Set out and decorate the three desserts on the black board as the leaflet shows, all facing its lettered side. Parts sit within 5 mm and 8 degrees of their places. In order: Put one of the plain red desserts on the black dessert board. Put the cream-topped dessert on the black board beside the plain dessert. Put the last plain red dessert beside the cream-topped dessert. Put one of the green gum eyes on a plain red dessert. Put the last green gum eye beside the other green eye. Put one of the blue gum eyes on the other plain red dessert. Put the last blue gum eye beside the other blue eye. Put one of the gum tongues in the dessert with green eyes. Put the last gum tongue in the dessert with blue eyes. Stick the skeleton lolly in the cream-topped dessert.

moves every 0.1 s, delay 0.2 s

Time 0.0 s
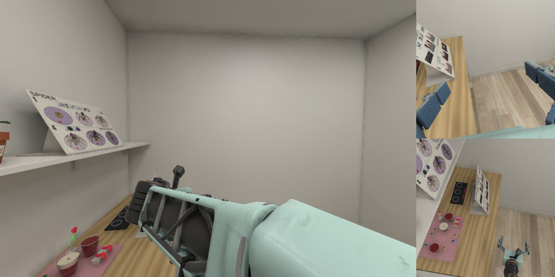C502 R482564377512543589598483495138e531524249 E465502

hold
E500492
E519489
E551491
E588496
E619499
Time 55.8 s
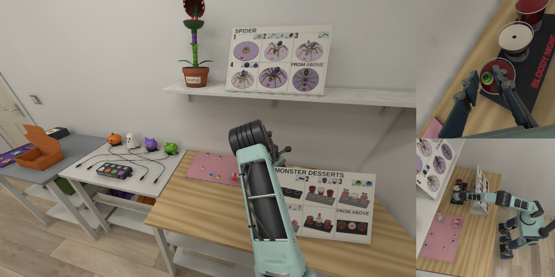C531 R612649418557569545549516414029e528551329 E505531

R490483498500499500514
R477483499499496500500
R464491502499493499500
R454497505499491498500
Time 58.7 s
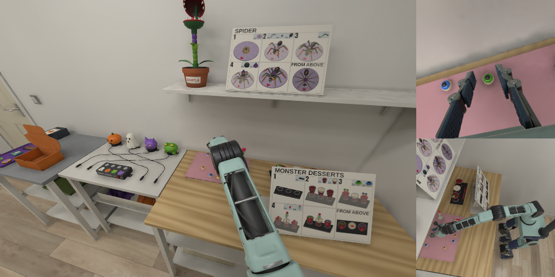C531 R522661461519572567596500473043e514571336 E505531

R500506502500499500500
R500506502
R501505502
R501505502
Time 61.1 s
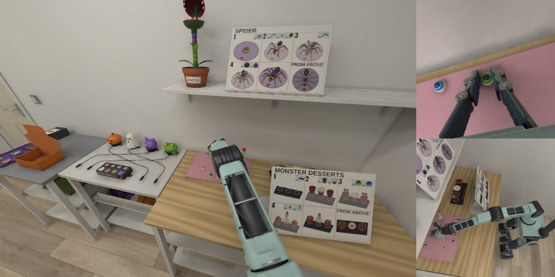C531 R523667462518572567596500474023e515576338 E505531

R508477490500502500500
R516480480499505500500
R524482470500507501500
R530484463500509501500
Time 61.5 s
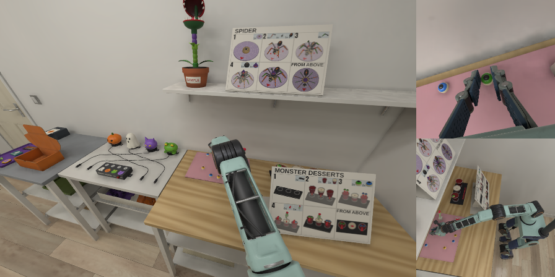C531 R526659458520572567596500471023e515567334 E505531

R533486462500510500500
R536487463499512500500
R539488466499514500500
R541489469500515500500
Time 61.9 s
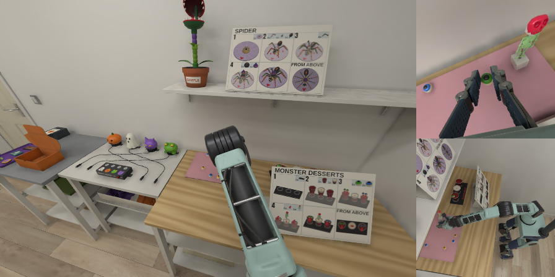C531 R540652442529572564590502457023e511552326 E505531

R544490473500516500500
R546490476500517500500e497496495
R548491479500518500500
R548491482501518500500
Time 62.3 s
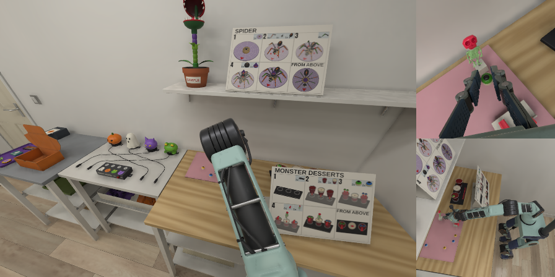C531 R562647428544572554576503435023e509547322 E505531

R550492484500517500500
R551493486500516501500
R551493489501514501500
R552493491501512500500
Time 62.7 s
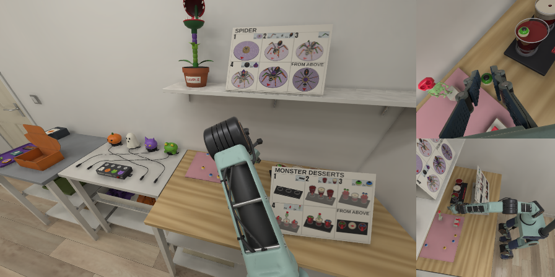C531 R581644422554572544560504420023e514547323 E505531

R551495493500509500500
R551496494500508500500
R547498494500507500500
R540501495501505500500
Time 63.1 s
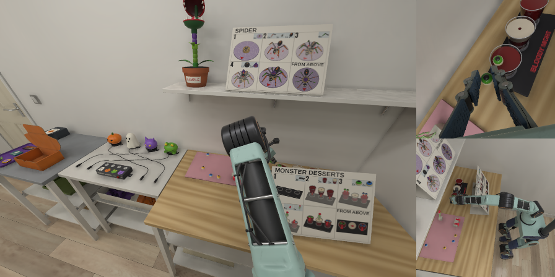C531 R606641419560572535545505411023e525548327 E505531

R528503495501503500500
R516504495
R506503497
hold
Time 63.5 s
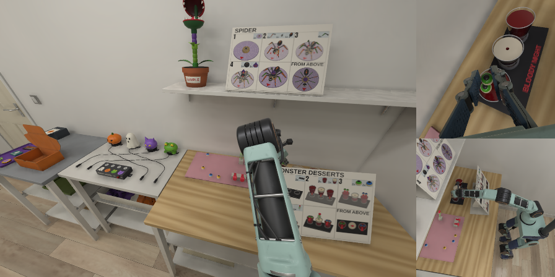C531 R616642417561572533542506409023e533550328 E505531

hold
hold
R503504501e498505504
R505508502e501508506
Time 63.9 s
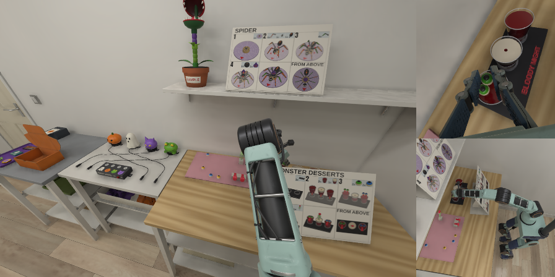C531 R617643417561572533542506409023e533550329 E505531

R505510502
R503509501
R501508501
R500507501
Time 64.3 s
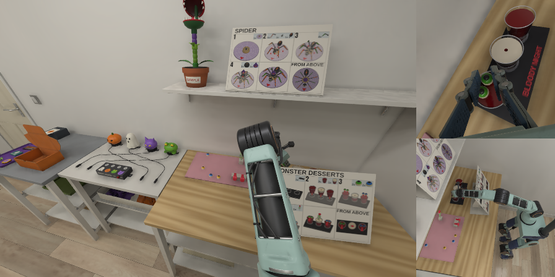C531 R619647417561572533542506409023e534553331 E505531

R500504500
hold
hold
hold
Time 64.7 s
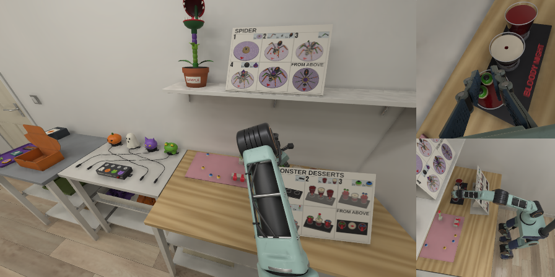C531 R619649417561572533542506409023e534555331 E505531

R500500500500500500510
R500500500500500500506
hold
hold
hold
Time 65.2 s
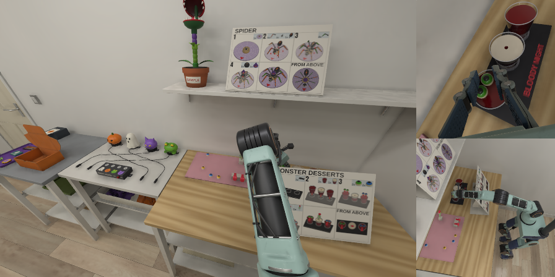C531 R619649417561572533542506409029e534555331 E505531

hold
R497491499
R491484499500499500514
R479483500500495500500
R466489502500490499500
R456493504500486499500
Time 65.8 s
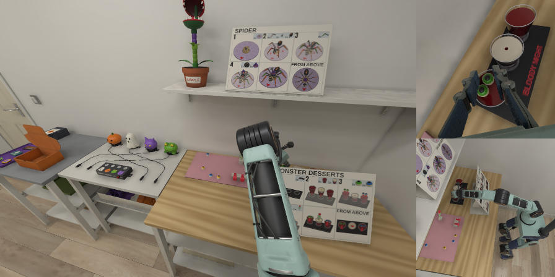C531 R614644417560572535545506411037e531550328 E505531

R450496505500484499500
R448498507500484499500
R448500509501484499500
R448501511501484499500
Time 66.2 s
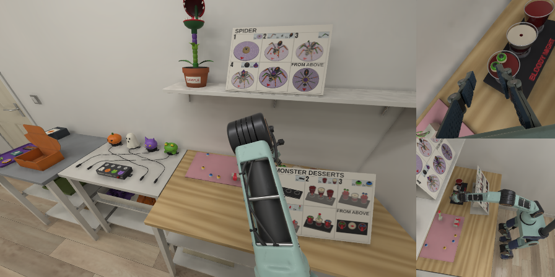C531 R596641419553571546562505421043e522543322 E505531

R450502514500485499500
R451503517500485499500
R451505520500485499500
R452506521500485499500
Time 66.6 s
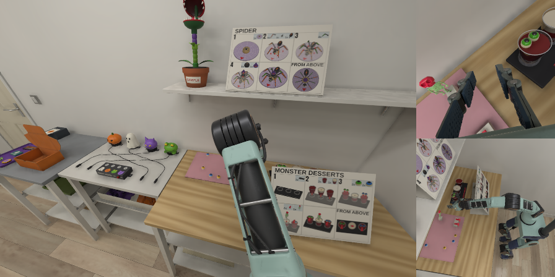C531 R571642425541569560580504440043e514542319 E505531

R452506523500485499500
R453506523501486499500
R453506522501486499500
R453507523500486500500
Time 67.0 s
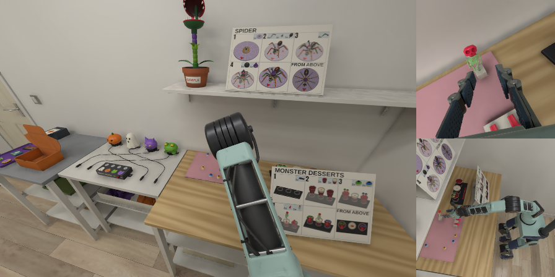C531 R552644434530568567590503457043e511544320 E505531

R453507524500486500500
R456508525501488499500
R455509526501488499500
R455511528500489500500
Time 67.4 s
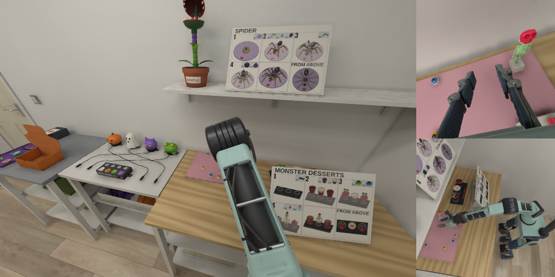C531 R529647445516568572598501478043e512549324 E505531

R459511530501491500500e506526517
R460512531501492500500e503532518
R460514531500493500500e504538519
R467516529500494500500
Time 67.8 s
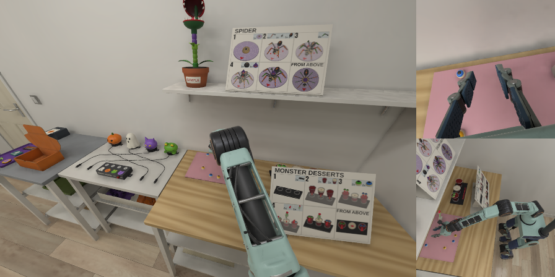C531 R513652456507567574600500490043e514560331 E505531

R475517523501495500500
R487516515
R495514509
R500508504
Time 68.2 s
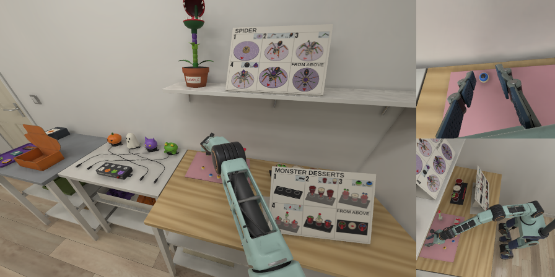C531 R500658467502568574600499498043e516577338 E505531

hold
hold
hold
R500501501
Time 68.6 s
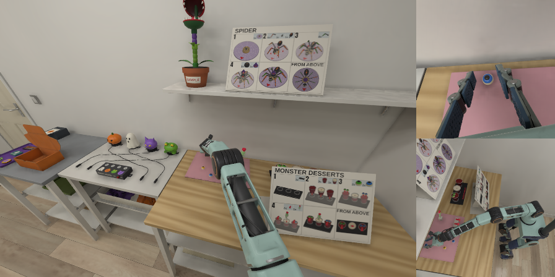C531 R499661469501567574600500498043e516579338 E505531

R500502501
R500504501
R500505502500499500500
R500506502
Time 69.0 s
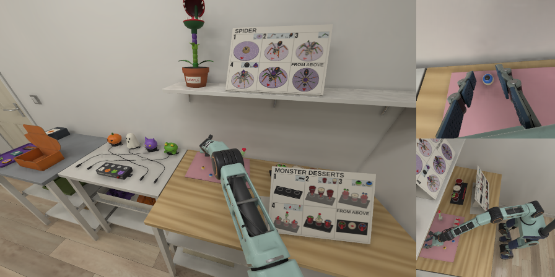C531 R499662469501567574600500498043e516580339 E505531

R500506502
R499505502
R500505502
R500506502
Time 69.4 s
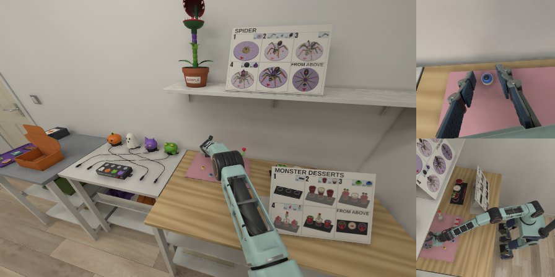C531 R499664470501567574600500499043e516583339 E505531

R500506501
R500505501
hold
R500501501500500501500
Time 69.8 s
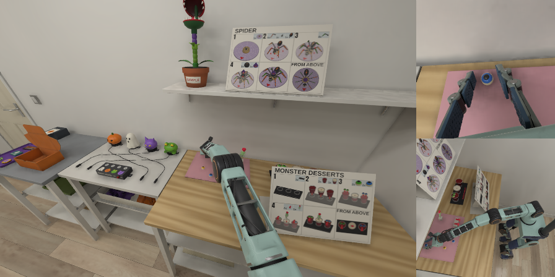C531 R499666471501567574600500499043e517586340 E505531

hold
R500500500500500500477
hold
hold
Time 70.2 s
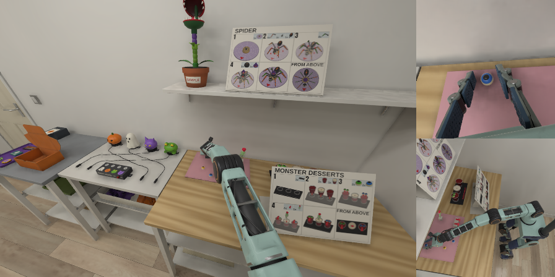C531 R499667471500567574600501499043e517586340 E505531

hold
R500500500500500500495
hold
hold
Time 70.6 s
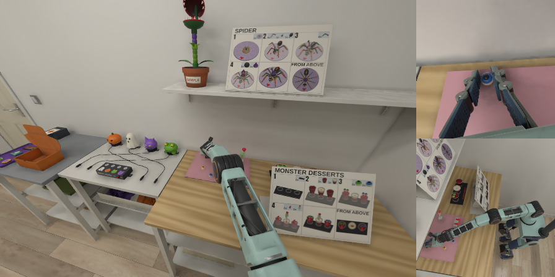C531 R499667471500567574600500499023e517586340 E505531

hold
R500491500
R502481498
R510478491499502500500
R520482482498504501500
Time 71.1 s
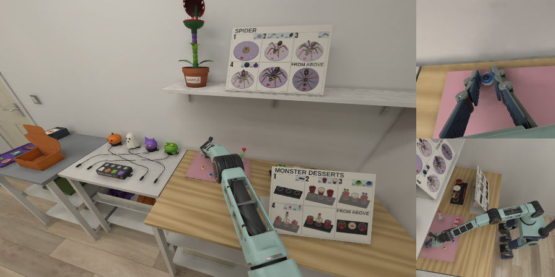C531 R499663471500567574600500499023e517583339 E505531

R530486473498506501500
R538489467497508501500
R541491465496509501500
R542491465496510501500
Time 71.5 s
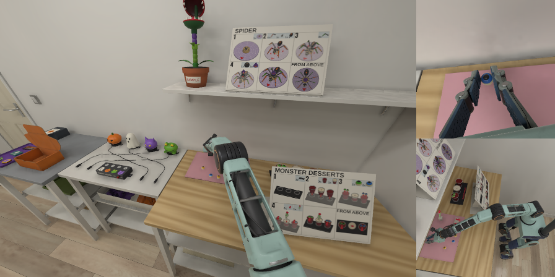C531 R509657462504568573600502493023e517564334 E505531

R543491465497510501500
R543491467497511501500
R546492470497512501500
R546493472498512501500
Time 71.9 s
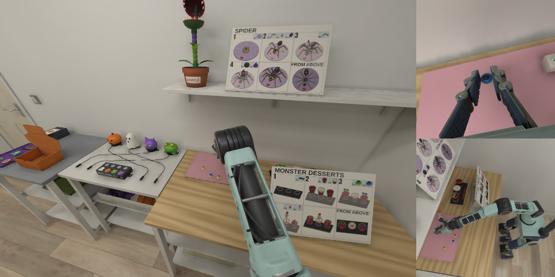C531 R528653447513571569598503479023e517551327 E505531

R548493474498513501500
R549492476499514501500
R550492479500515501500
R552493481500516501500
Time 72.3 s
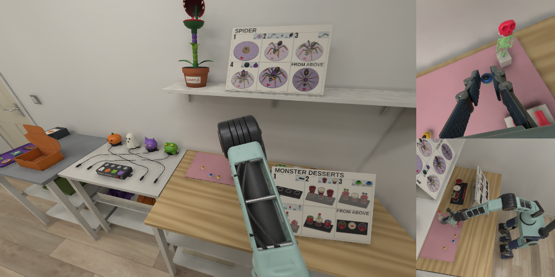C531 R548649435523573564592505461023e520543322 E505531

R551493483500516501500
R552493483501517501500
R551493484501516501500e506500501
R551493484501516501500
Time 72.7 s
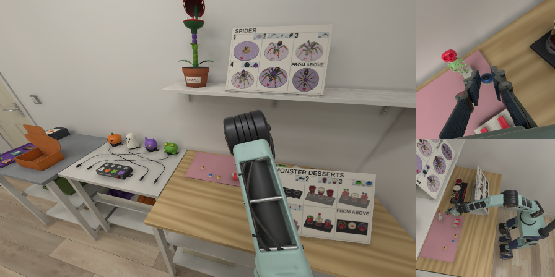C531 R571646426536574557580507440023e523541321 E505531

R553494485501516501500
R553495486501515500500
R553495487502514500500
R553496488502514499500
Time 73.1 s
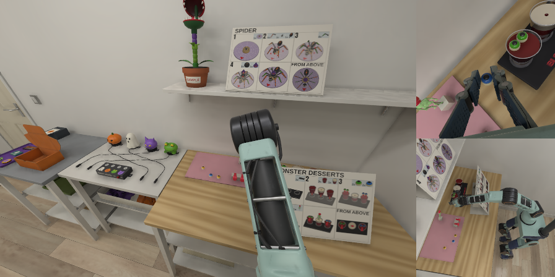C531 R594643420547573549563510423023e529542322 E505531

R554496490502513499500
R553497491503512499500
R554498492503511498500
R554499493503510497500
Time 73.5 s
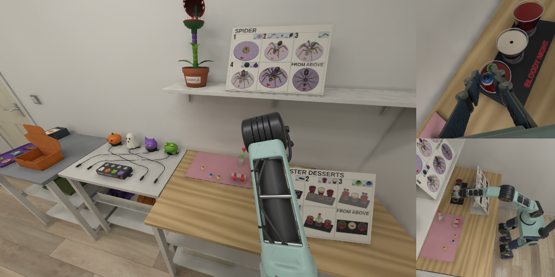C531 R617642415557572540546512412023e537545325 E505531

R553499494503510497500e518519511
R552499494503509497500e520521511
R547501494502508497500
R542503494502507498500
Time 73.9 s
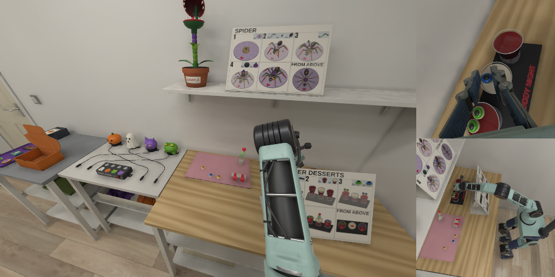C531 R644641412566568532531515406023e547553330 E505531

R530505495
R517506496501501499500
R507504497
hold
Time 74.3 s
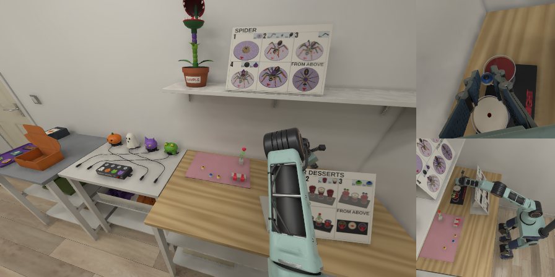C531 R657643409569567529525516404023e554559332 E505531

R500499500
hold
R500501501
R503505501
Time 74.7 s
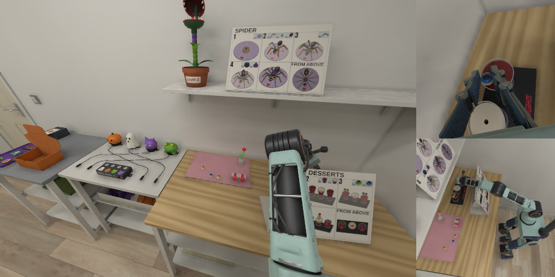C531 R658643409569566529525516405023e555559332 E505531

R506510502
R505512501
R502511500
R500505500
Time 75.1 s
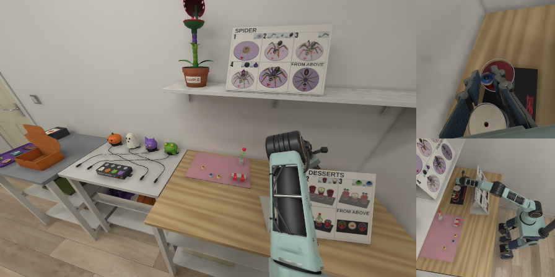C531 R660646410569566529525516404023e556562333 E505531

R500502501
hold
hold
R500500500500500500510
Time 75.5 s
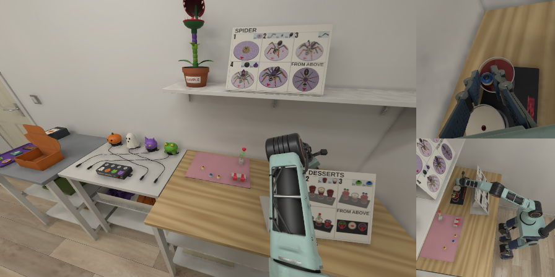C531 R660648410569566529525516404023e556563333 E505531

R500500500500500500507
hold
hold
hold
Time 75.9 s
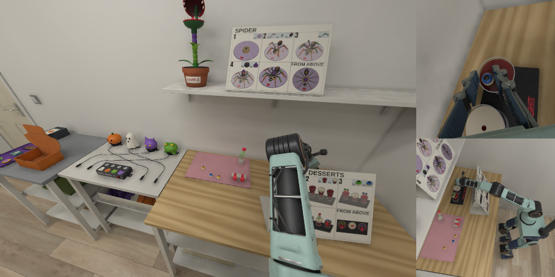C531 R660648410569566529525516404030e556563333 E505531

hold
R496491499
R490483499500499500513
R476482501500498500500
R464489502499498500500
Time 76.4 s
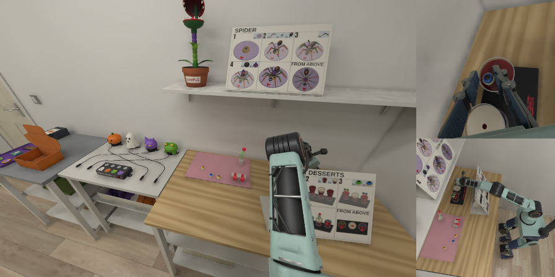C531 R657644410569566530526516405037e555560332 E505531

R453494504499497500500
R448496504499496500500
R446498504499495499500
R446498504499494499500
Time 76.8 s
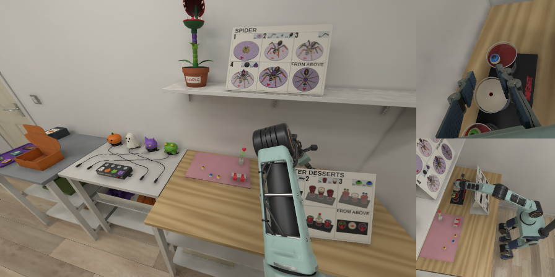C531 R636641411567566534532515406043e540553330 E505531

R445500504498493500500e462491492
R447499504498491500500e466490490
R447501503498488500500e470489487
R446502502497485500500
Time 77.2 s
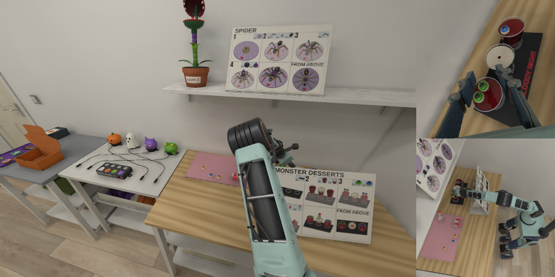C531 R615641412564566539541514410043e523549327 E505531

R450503501497484499500
R452504502497482499500
R456505501497482500500
R459504501497482500500
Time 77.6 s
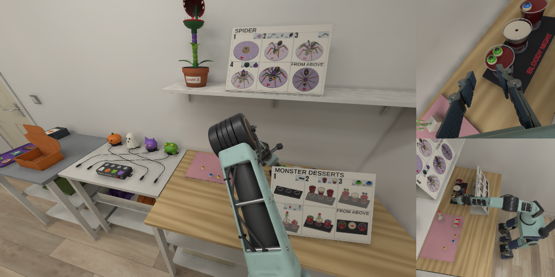C531 R590642413552567553565509425043e513543320 E505531

R460505501496482500500
R458505501496481500500
R459504500497481500500
R460504500497482500500
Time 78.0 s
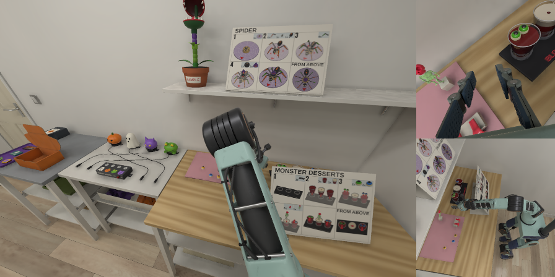C531 R574644413538570561581505442043e512538315 E505531

R458506501497481500500
R458506500497481500500
R458507499497482500500
R456507500497482500500
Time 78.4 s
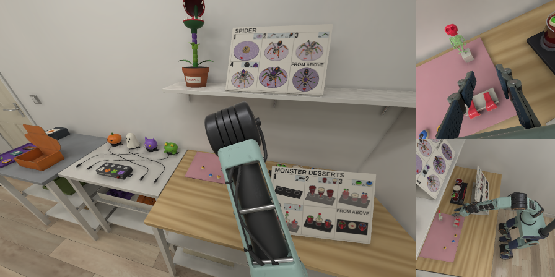C531 R556646413521572566594503467043e513534311 E505531

R455509500497482500500
R453510500497481500500
R453510499497481500500
R452511499497481500500e514499505
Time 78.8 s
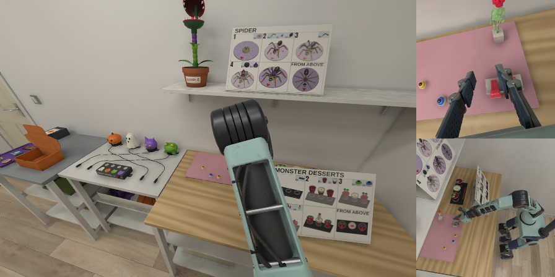C531 R534650413501575566600500498043e515533310 E505531

R451512499497481500500
R452512500497482500500
R459514500497485500500
R466516502498488500500
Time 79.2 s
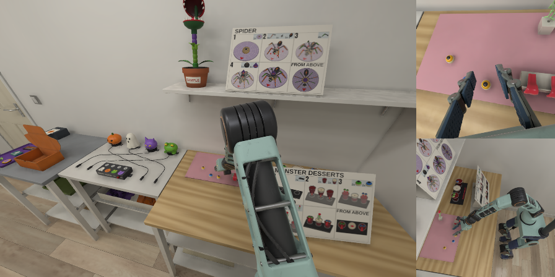C531 R515655413487577562598500522043e520534313 E505531

R480517503499492500500
R491515503
R498507503
R500502501
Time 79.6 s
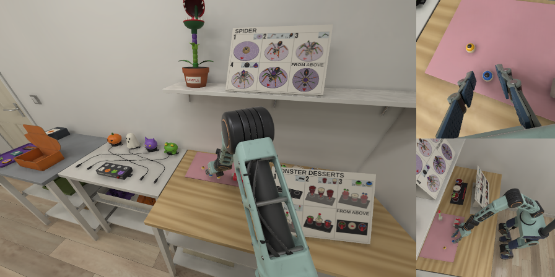C531 R505662414480579558594500533043e519539318 E505531

hold
hold
R500501500
R499503501
R499505502
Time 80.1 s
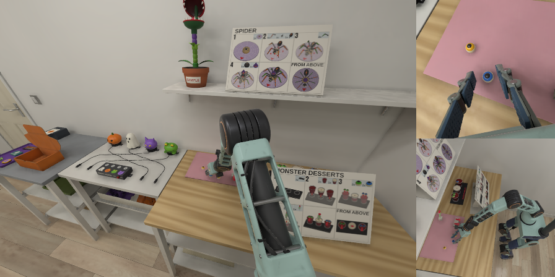C531 R505662415480579558594500533043e519539318 E505531

R500506502
R500505502
R499505503
R499505503
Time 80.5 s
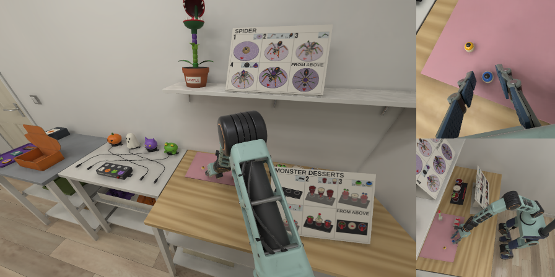C531 R505665415479579558594500533043e518541320 E505531

R500505502499500500500
R500505501
R500503501
hold
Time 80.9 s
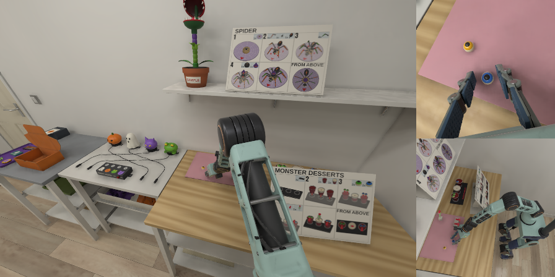C531 R505667416479579557594500533043e518543321 E505531

R500500501
R500500500500500500477
R500500500
hold
hold
